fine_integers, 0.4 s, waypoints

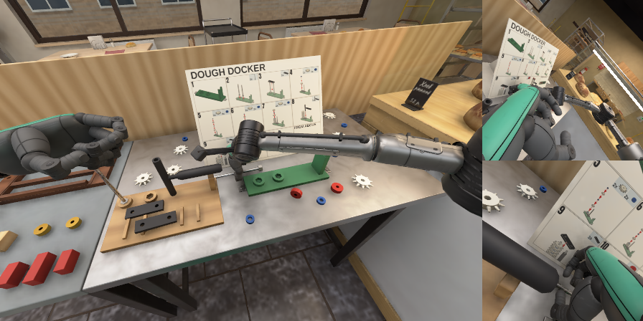R 572 94 11, -1 1 -100, 93 35 0, 12, tips 17 27 106, 17 66 107, 6 44 75, -10 40 66, -21 39 59. L 349 206 279, -27 -96 -8, -96 26 7, 16, tips 17 -25 107, 17 -69 108, 6 -43 74, -10 -40 66, -21 -39 60. Base. Head 8 28. Camera 211 13 411, 71 12 -69, 13 -99 -4
57228,9446,1055,-17784,-25770,-61,1248,1688,2737,10608,1746,6617,10745,649,4353,7452,-992,4019,6645,-2100,3879,5927,34910,20577,27869,10988,-13442,9249,1550,1706,-2549,10670,1732,-6882,10804,648,-4317,7392,-975,-3992,6608,-2108,-3883,5958,0,0,0,1401,4837

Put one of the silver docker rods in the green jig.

57230,9476,-228,-17790,-25768,-80,1238,1698,2757,10607,1644,6700,10848,648,4362,7478,-1072,4025,6603,-2142,3874,5895,34878,20590,27904,10986,-13444,9250,1556,1729,-2471,10686,1729,-6892,10809,612,-4369,7332,-980,-4004,6589,-2082,-3875,5953,0,0,0,1401,4837
